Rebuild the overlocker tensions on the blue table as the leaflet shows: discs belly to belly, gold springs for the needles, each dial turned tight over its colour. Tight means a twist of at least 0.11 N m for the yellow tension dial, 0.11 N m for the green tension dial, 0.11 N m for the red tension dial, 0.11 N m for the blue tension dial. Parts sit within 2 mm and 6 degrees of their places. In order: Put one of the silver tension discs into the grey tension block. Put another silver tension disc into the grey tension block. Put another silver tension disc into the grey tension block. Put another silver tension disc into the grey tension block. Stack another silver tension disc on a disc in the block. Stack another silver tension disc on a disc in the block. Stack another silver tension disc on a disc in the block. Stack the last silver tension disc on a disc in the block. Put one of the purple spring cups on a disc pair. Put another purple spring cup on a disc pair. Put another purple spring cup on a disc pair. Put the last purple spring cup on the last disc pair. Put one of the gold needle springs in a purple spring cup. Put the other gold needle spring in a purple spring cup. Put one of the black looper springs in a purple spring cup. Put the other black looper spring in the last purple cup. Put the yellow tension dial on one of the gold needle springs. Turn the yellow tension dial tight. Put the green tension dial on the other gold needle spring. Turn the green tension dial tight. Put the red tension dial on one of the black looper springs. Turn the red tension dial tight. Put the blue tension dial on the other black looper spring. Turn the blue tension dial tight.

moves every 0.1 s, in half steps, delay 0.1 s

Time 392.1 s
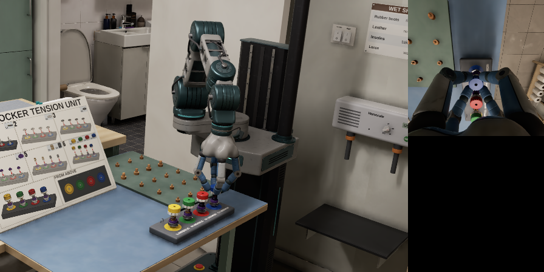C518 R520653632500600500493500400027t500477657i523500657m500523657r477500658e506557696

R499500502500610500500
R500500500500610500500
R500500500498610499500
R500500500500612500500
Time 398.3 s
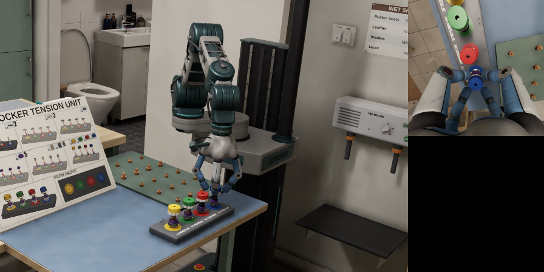C518 R520653632500600500509500600037t500472657i528500658m500528657r472500658e505558696

Rt500505500i495500500m500496500r506500500
Rt500505500i495500500m500495500r505500500
Rt500499500i497500500r499500500
Rt500501499i498500499m500499500r502500499
Rt500504498i494500497m500495498r507500497
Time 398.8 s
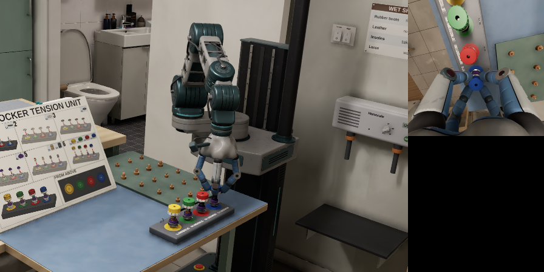C518 R520653632500600500510500600029t500476658i524500658m500524658r476500658e505558696

Rt500507497i491500496m500493496r511500496
R500500500500514500500t500506498i493500497m500494497r508500497
R500500500500538500500t500505498
R499500502500566500500
R499500502500592500500i492500497r508500497
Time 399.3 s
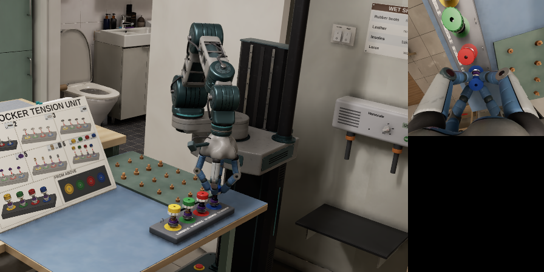C518 R520653632500600500528500596027t500477657i523500658m500523657r477500658e505558696

R500500500500606500500t500506498m500493497r509500496
R500500500500612500500i491500496m500492497r510500496e500502500
R500500500500612500500
R500500500500612500500i490500496
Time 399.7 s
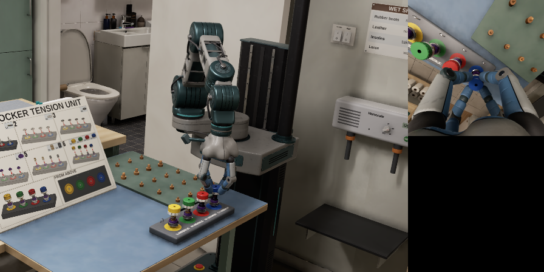C518 R520653632500600500586500551027t500478657i523500658m500523657r477500658e505558696

R500500500500612500500
R500498500500614500500
R500498500501614498500
R500500500501612498500e497504500
